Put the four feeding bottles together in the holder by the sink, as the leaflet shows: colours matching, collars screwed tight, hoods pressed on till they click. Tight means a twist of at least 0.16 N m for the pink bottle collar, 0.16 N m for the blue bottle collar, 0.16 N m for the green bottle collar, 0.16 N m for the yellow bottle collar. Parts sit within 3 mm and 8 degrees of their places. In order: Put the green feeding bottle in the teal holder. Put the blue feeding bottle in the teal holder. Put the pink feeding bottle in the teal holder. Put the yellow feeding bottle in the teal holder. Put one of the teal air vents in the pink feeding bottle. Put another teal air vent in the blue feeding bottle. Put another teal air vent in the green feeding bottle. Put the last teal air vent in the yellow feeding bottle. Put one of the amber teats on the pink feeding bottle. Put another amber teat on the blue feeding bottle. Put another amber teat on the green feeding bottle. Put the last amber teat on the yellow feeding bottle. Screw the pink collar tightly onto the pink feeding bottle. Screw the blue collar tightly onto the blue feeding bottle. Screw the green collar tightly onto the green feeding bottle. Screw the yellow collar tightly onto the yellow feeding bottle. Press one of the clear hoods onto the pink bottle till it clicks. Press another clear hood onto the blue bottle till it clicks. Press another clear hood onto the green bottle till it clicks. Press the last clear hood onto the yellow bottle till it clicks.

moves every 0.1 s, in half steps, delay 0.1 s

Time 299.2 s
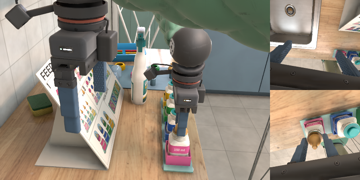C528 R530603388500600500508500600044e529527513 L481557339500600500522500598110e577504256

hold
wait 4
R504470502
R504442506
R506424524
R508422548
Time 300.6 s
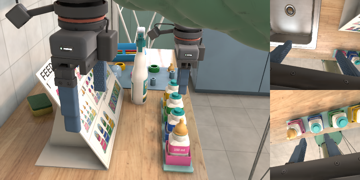C528 R533586415500600500508500600044e534516540 L481557340500600500522500598110e577504256

R514508610
R516508608
R516510612
R514510614
R514508610
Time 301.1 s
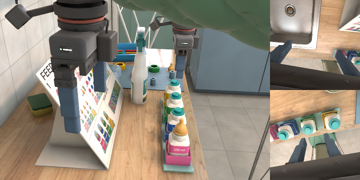C528 R536589445500600500508500600044e547515569 L481557339500600500522500598110e577504256

R514508610
R516510608
R514510610
R514510610
R514508610
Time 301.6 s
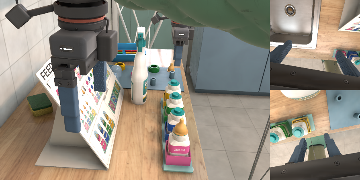C528 R539592474500600500508500600044e569513595 L481557339500600500522500598110e577504256

R514508610
R514510608
R514510610e590482564
R514510612
R514510608
